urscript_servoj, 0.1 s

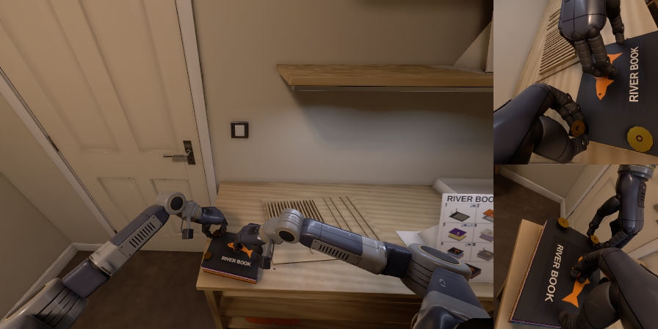R joints 47 62 -98 103 59 -52 2, 442 -50 66, 1 1 -100, 55 83 1, 51, tips 15 14 124, 24 80 126, 6 80 125, -10 40 66, -22 39 59. L joints 34 56 -74 77 76 -67 -40, 525 66 68, 0 1 -100, -30 95 1, 17, tips 16 -31 124, 24 -64 125, 6 -63 125, -10 -42 57, -22 -42 51. Torso joints 606. Base. Camera 119 -9 665, 82 -9 -57, -11 -99 0
servoj([0.8242, 1.0765, -1.7125, 1.7992, 1.0346, -0.9033, 0.0348]) # right
rq_move(119) # right
set_thumb([0.015, 0.014, 0.124]) # right
set_index([0.024, 0.080, 0.126]) # right
set_middle([0.006, 0.080, 0.125]) # right
set_ring([-0.010, 0.040, 0.066]) # right
set_little([-0.022, 0.039, 0.059]) # right
servoj([0.5948, 0.9783, -1.2852, 1.3427, 1.3209, -1.1619, -0.7009]) # left
rq_move(209) # left
set_thumb([0.016, -0.031, 0.124]) # left
set_index([0.024, -0.064, 0.125]) # left
set_middle([0.006, -0.063, 0.125]) # left
set_ring([-0.010, -0.042, 0.057]) # left
set_little([-0.022, -0.042, 0.051]) # left
set_torso([0.606])
set_base([0.000, 0.000, 0.0000])

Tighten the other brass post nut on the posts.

servoj([0.8278, 1.0654, -1.7265, 1.7885, 1.0262, -0.8957, 0.0293]) # right
rq_move(122) # right
set_thumb([0.016, 0.015, 0.124]) # right
set_middle([0.007, 0.079, 0.125]) # right
set_little([-0.021, 0.039, 0.059]) # right
servoj([0.4480, 1.0626, -1.2181, 1.0767, 1.5613, -1.3674, -1.2261]) # left
rq_move(248) # left
set_thumb([0.013, -0.039, 0.122]) # left
set_index([0.023, -0.060, 0.124]) # left
set_middle([0.006, -0.060, 0.123]) # left
set_ring([-0.010, -0.043, 0.056]) # left
